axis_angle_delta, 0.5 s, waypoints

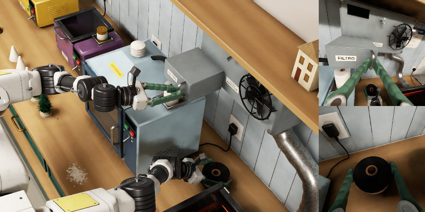R 883 -151 42, 84 -11 -53, -14 -99 0, 113. L 731 -46 468, 96 -24 -14, -24 -97 0, 9. Camera -34 -1066 1650, 40 59 -70, 85 -53 4

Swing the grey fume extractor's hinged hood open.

right position: -2.8 0.6 7.9; rotation: 0.01 0.01 1.00 2.8; gripper: 10.4
left position: -0.1 1.3 3.2; rotation: -1.00 -0.01 -0.01 14.0; gripper: 0.0
